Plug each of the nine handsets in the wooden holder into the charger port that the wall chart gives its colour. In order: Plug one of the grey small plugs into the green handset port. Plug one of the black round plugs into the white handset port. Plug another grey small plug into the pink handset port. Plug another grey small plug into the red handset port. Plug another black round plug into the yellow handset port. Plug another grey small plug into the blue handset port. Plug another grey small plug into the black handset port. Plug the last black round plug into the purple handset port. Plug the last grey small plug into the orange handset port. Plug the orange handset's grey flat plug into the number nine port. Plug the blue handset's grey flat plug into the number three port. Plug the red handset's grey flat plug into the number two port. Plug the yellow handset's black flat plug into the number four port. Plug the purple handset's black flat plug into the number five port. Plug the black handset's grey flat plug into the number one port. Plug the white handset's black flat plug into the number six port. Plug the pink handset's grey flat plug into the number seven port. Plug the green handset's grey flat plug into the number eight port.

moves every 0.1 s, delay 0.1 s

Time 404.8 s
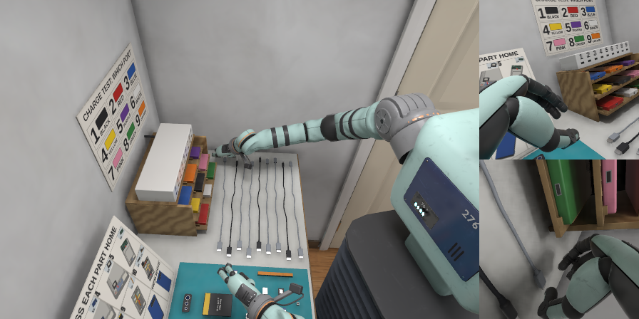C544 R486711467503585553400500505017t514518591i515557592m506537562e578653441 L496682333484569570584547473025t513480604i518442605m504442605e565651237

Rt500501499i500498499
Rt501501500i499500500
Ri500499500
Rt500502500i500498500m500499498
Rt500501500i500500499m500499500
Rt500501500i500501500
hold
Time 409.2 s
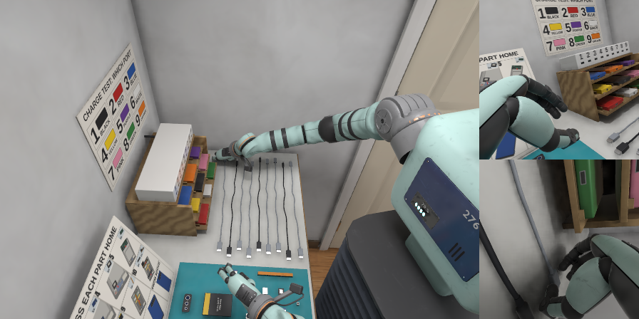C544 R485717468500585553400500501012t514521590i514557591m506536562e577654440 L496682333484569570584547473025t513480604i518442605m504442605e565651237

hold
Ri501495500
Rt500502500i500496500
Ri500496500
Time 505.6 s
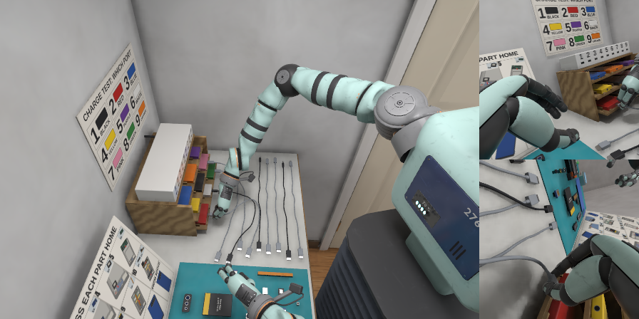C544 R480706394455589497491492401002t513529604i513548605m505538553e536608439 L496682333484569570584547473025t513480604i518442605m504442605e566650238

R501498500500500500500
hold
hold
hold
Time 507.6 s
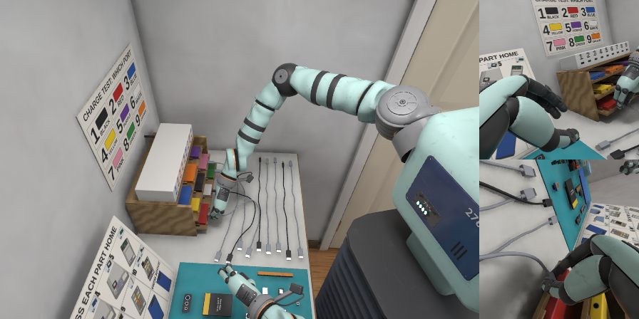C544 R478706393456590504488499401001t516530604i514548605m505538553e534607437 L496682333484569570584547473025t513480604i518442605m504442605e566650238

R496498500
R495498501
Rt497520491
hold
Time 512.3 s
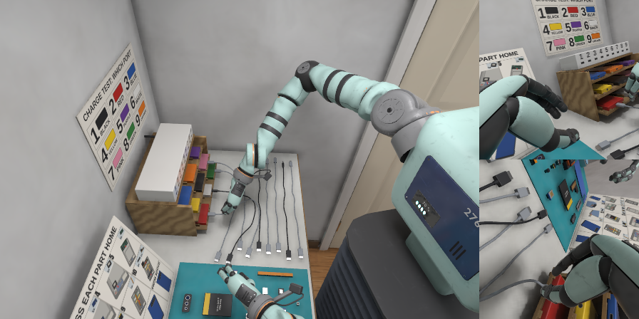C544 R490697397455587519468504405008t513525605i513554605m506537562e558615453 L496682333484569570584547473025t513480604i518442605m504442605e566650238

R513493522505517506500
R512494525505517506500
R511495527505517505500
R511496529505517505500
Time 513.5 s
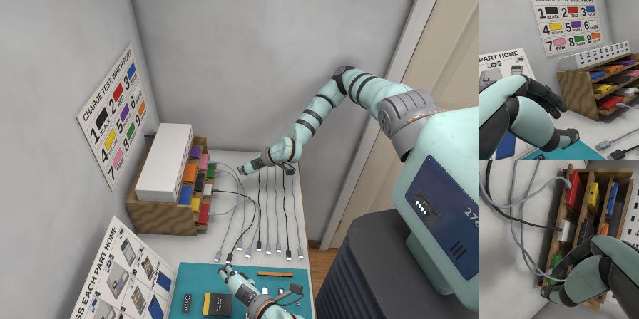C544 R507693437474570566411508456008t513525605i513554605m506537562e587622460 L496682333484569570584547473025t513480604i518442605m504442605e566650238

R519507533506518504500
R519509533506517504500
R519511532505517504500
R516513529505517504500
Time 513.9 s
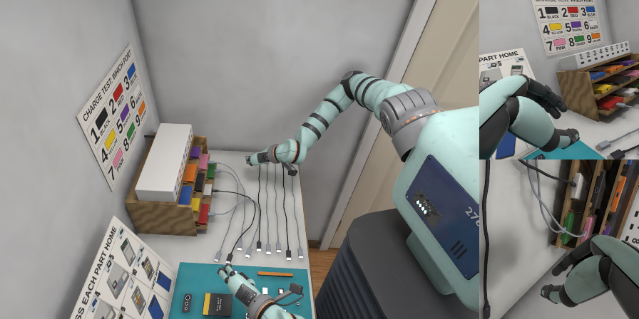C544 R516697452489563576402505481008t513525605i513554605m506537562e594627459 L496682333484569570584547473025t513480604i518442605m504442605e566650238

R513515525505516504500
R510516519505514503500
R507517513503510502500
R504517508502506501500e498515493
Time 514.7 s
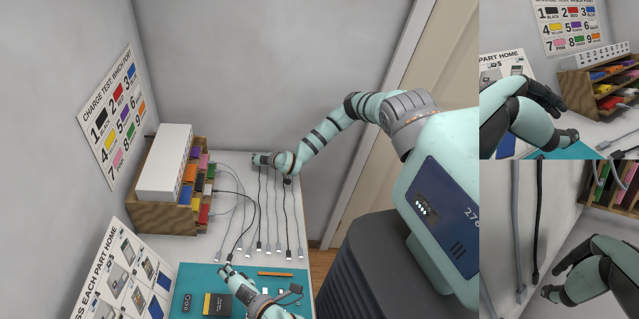C544 R522711463505557582400500506008t513525605i513554605m506537562e597641452 L496682333484569570584547473025t513480604i518442605m504442605e566650238

hold
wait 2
R501499499
R500500500
R500501501
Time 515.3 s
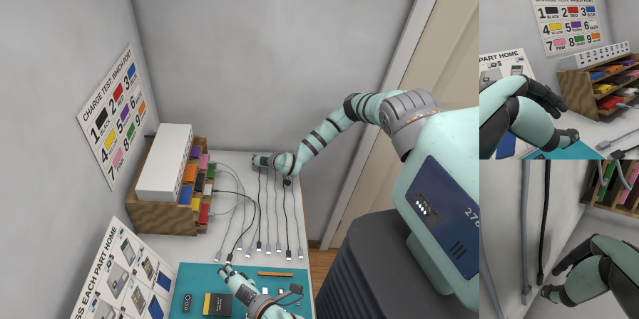C544 R522711463505557582400500506008t513525605i513554605m506537562e597641452 L496682333484569570584547473025t513480604i518442605m504442605e566650238

R501502501
R501503500
R500503500500500501500
R501502500
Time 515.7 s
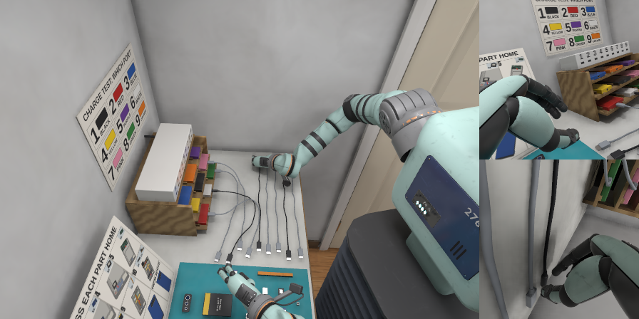C544 R522713464505557582400500506008t513525605i513554605m506537562e596642451 L496682333484569570584547473025t513480604i518442605m504442605e566650238

R501502500
R501503499
R501503499
R502502499
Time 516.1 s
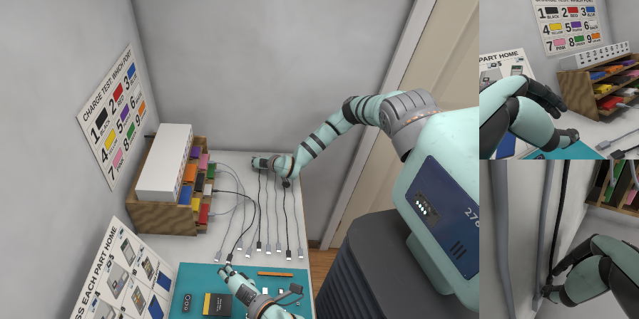C544 R521715464505557582400500506008t512525605i513554605m506537562e596643451 L496682333484569570584547473025t513480604i518442605m504442605e566650238

R501498500t501499500
hold
R501498500
hold
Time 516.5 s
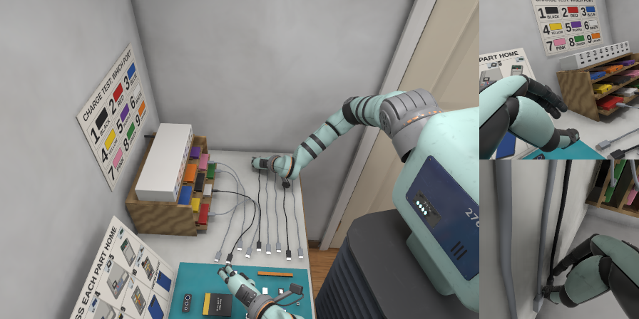C544 R521715464505557582400500506009t512524605i513554605m506537562e596643451 L496682333484569570584547473025t513480604i518442605m504442605e566650238

Rt501500500
hold
Rt501505500i500496500
hold
R501499499t500506500i500496500
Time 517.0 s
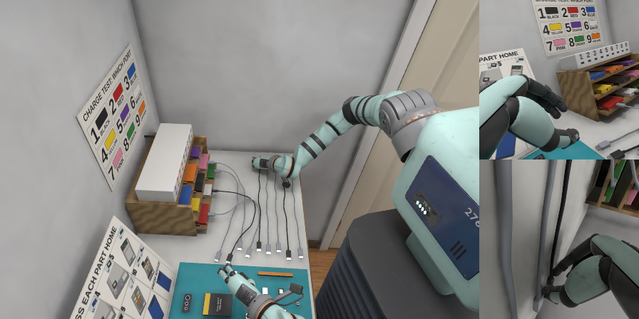C544 R522715464505557582400500506005t512527605i513552605m506537562e596643451 L496682333484569570584547473025t513480604i518442605m504442605e566650238

Rt501506500i501496500
Rt501505500i501496500
R501500500t501505500i501495500
Rt500501500i500496500
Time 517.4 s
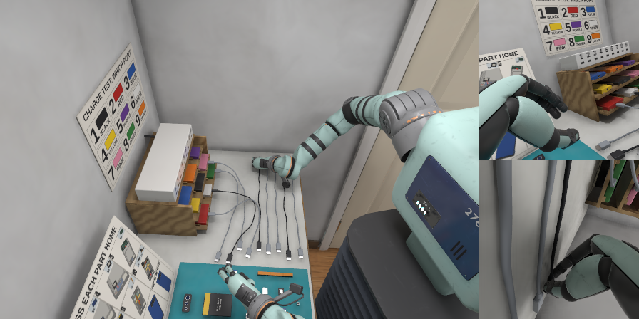C544 R521715464505557582400499506000t512531605i513550606m506537562e596643451 L496682333484569570584547473025t513480604i518442605m504442605e566650238

Rt501505498i501495498m500500499
R501499500t501507497i501494497m500500497
Rt501509497i501492497
R502500500m500500497
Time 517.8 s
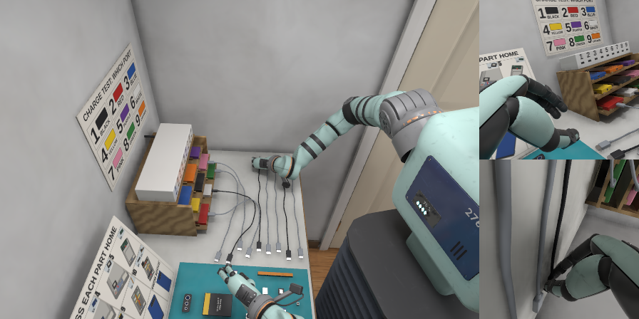C544 R521715464505557582400499506000t512532604i513550605m506537560e596643451 L496682333484569570584547473025t513480604i518442605m504442605e566650238

Rm500500497
hold
hold
R501498500
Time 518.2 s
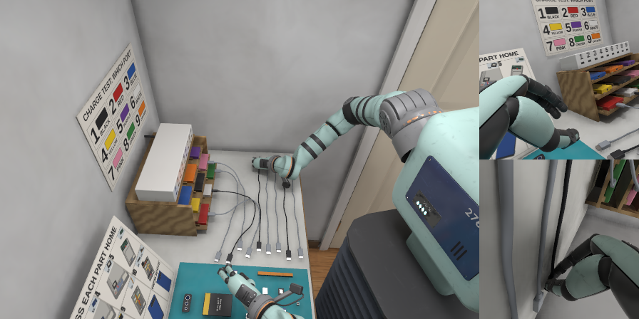C544 R522715464505557582400499506000t512533604i513550606m506537557e596643451 L496682333484569570584547473025t513480604i518442605m504442605e566650238

R501496500t500506499m500500498
R501494500t500505499i501492498
R501492499i501493499m500500499
R501490499m500500501
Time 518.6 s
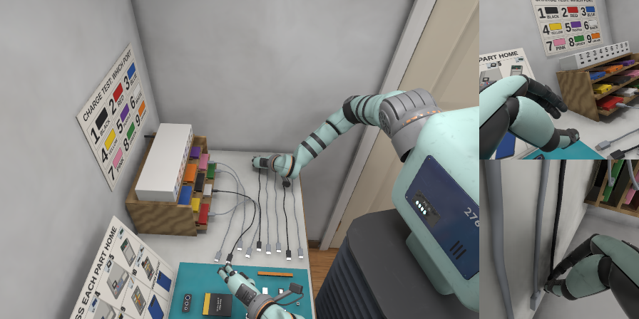C544 R522713464505558582400500506000t512532605i513549606m506537556e597642451 L496682333484569570584547473025t513480604i518442605m504442605e566650238

R501488499500499500500i501494498
R501486499500495500500t501507498
R502485499500492499500
R502484499499489499500
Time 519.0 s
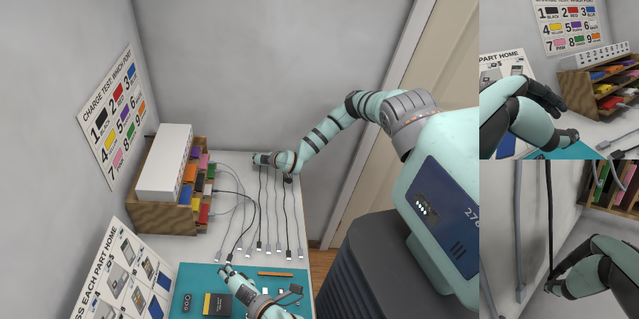C544 R522708464500558582400500500000t512532605i513549606m506537557e598637454 L496682333484569570584547473025t513480604i518442605m504442605e566650238

R502483498499487500500
R502482496499486500500
R502482495499485500500e497467512
R501483493500483499500
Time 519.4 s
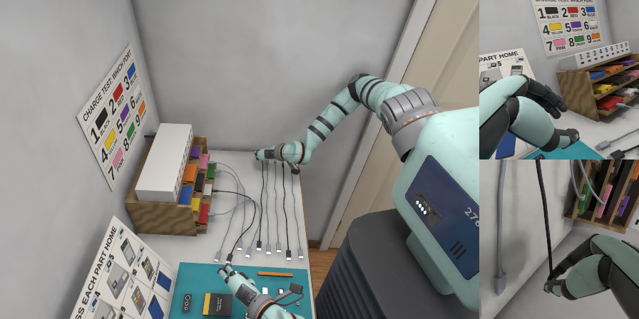C544 R522701462483559579402501478000t512532605i513549606m506537557e598623460 L496682333484569570584547473025t513480604i518442605m504442605e566650238

R501485492499483499500
R501485492499483499500i501493498
R500485492499483499500
R500485491499483500500t501508498m500500499
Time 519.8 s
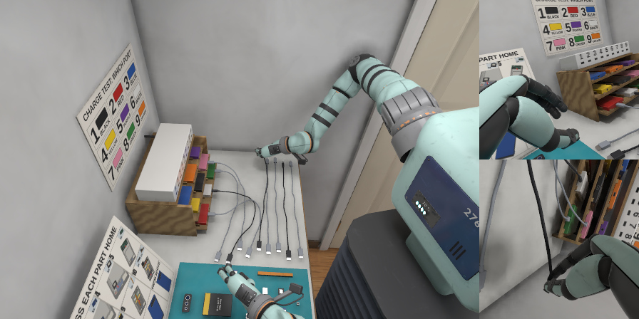C544 R521695459464560571411502454000t512532605i513549606m506537557e596610463 L496682333484569570584547473025t513480604i518442605m504442605e566650238

R499485490499483500500t502508498
R497485489499483499500e490476500
R501498499500500500500
hold
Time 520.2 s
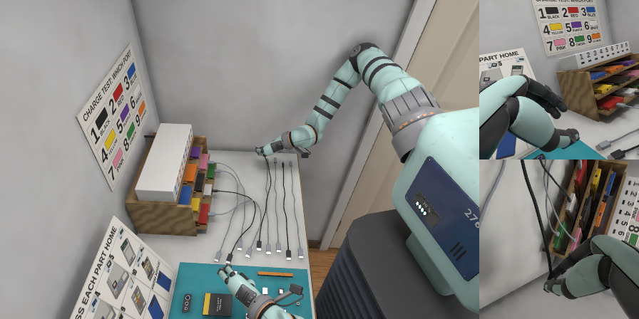C544 R520692456456561566418502443000t513532605i513549606m506537556e595604463 L496682333484569570584547473025t513480604i518442605m504442605e565650238

hold
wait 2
Rt501507498
Rt501506498i501494498 B499505500
Rm500500501 B498515500
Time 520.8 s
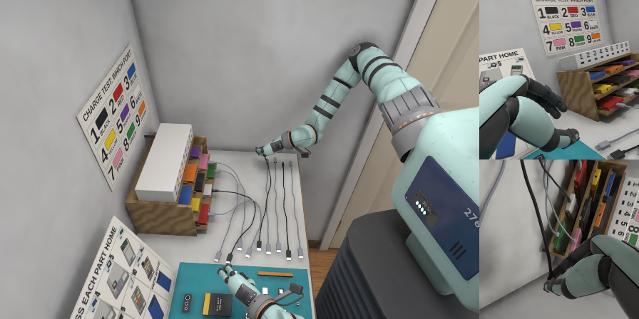C544 R520692456456561565418502443000t513532605i513549606m506537556e596604463 L496682333484569570584547473025t513480604i518442605m504442605e566650237

R502497498 B498522500
B498521500
hold
hold
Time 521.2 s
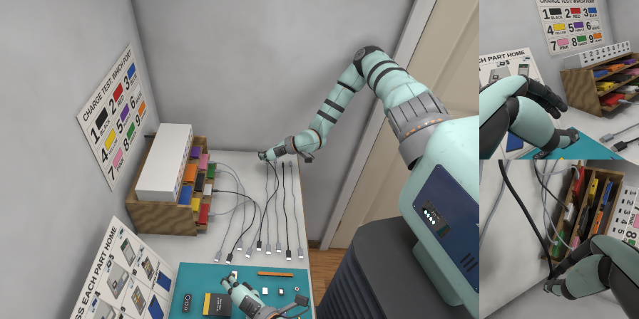C544 R523691447455561566418502443000t513532605i513549606m506537557e598604455 L499682324484569571584547473025t513480604i518442605m504442605e568650229

hold
hold
hold
hold
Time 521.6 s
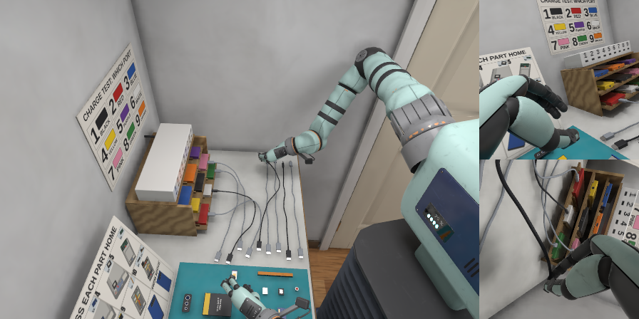C544 R522693450456562565418501443000t513532605i513549606m506537557e598604456 L498682327485570570584546472025t513480604i518442605m504442605e568651230

hold
hold
hold
hold
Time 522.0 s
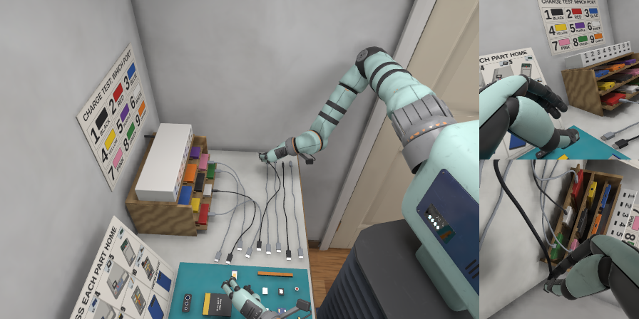C544 R523692448455561566418502443000t513532605i513549606m506537557e598604455 L499682325484569570584547473025t513480604i518442605m504442605e568651230

hold
hold
hold
R500496498500499500500
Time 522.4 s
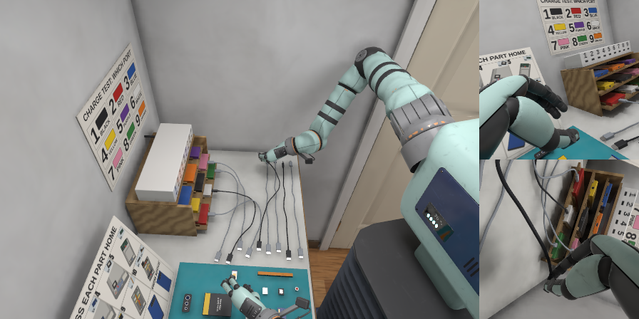C544 R522692449456561565418502443000t513532605i513549606m506537557e598604456 L499682326484569570584547473025t513480604i518442605m504442605e568650230

R499495498500497500500
R497493497500495500500
R495490496500493500500
R492487493499490500500
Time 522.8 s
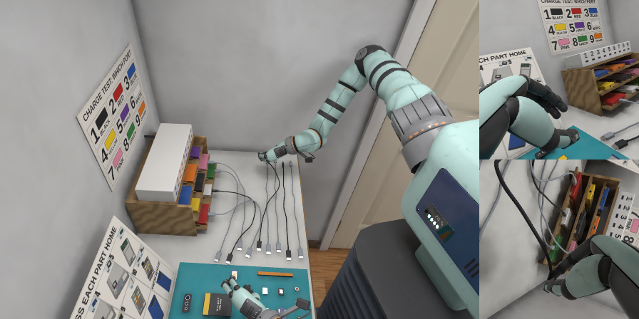C544 R521690448452561563421502438000t513532605i513549606m506537557e596601456 L499682326484569570584547473025t513480604i518442605m504442605e568650230

R490485490499488500500
R488484488500486499500
R487485485499484499500
R486487483499483500500e490490498
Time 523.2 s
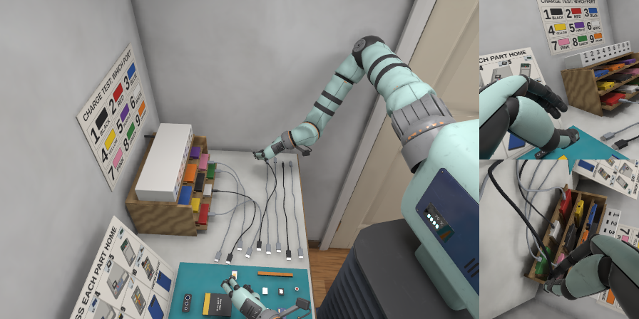C544 R515685443441562552435502424000t513532605i513549606m506537557e592593455 L499682325484569570584547473025t513480604i518442605m504442605e568650230

R486488483499483500500e491494498
R486490482499484499500
R486492481499484499500
R485494479499485500500
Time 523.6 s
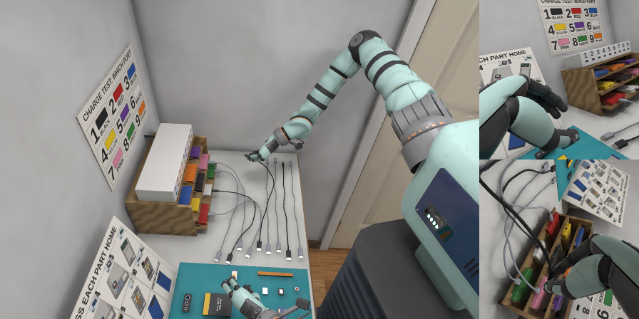C544 R508681435431564535456501410000t513532605i513549606m506537557e588592454 L499682326484569570584547473025t513480604i518442605m504442605e568651230

R485497478499486500500
R484499473499488500500
R483501469500490499500
R483502465500491499500t500507498i501493498
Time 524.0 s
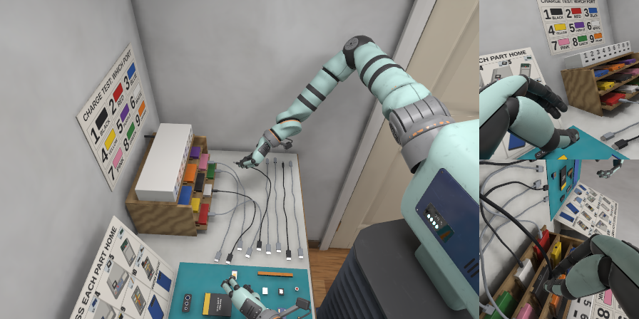C544 R500681424426565520474500403000t513532605i513549606m506537557e584599454 L499682326484569570584547473025t513480604i518442605m504442605e568651230

R484503463499491500500
R484505463499491500500t500508498m500500499
R484506464500491500500
R483507467500491499500
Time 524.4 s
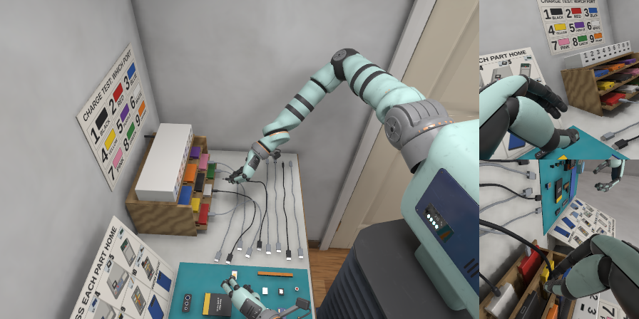C544 R492684409425565510487500401000t512532605i513549606m506537557e574607452 L499682325484569570584547473025t513480604i518442605m504442605e568651230

R481508471499493499500
R480510477499496500500
R482511481
R484510486
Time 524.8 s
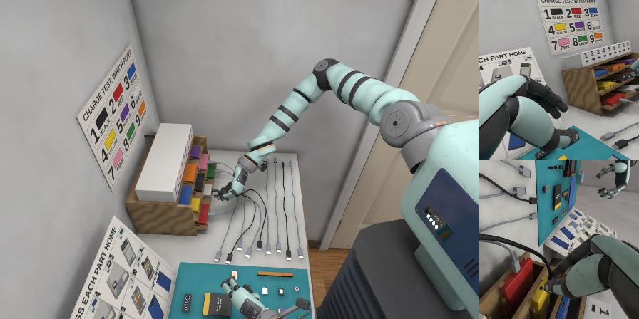C544 R483689397424565503496499400000t512532605i513549606m506537556e562612447 L499682325484569570584547473025t513480604i518442605m504442605e568651230

R487508490
R492505494
R496503497t501507498
Rt501506498i501494498
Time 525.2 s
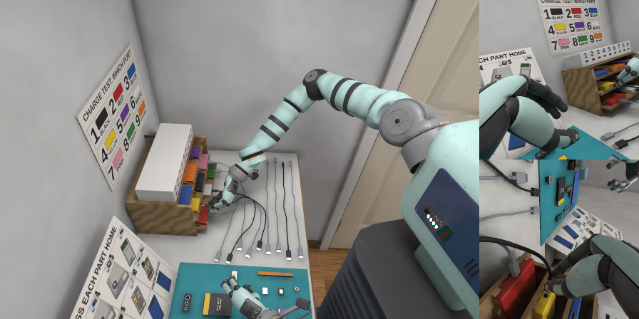C544 R477693394424565503496499400000t512532605i513549606m506537556e558616444 L499682325484569570584547473025t513480604i518442605m504442605e568651230

R501499499
Rm500500501
R501498499
hold
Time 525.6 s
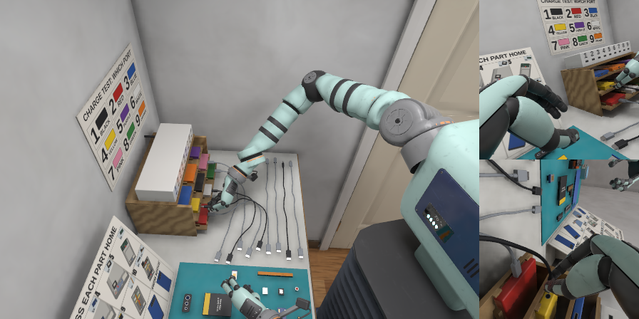C544 R477693394424565503496499400000t512532605i513549606m506537557e557616444 L499682326484569570584547473025t513480604i518442605m504442605e568651230

hold
R500499499500503499500
R499499500500506499500
R498499500500507499500
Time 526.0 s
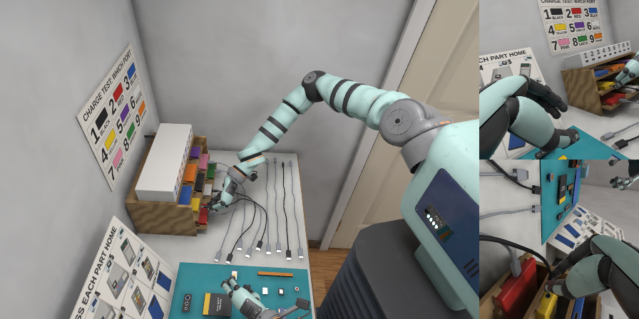C544 R476694393425566505493499400000t512532605i513549606m506537557e559618444 L499682325484569570584547473025t513480604i518442605m504442605e568651230

R499499500500506499500
R500499501501504499500
hold
hold
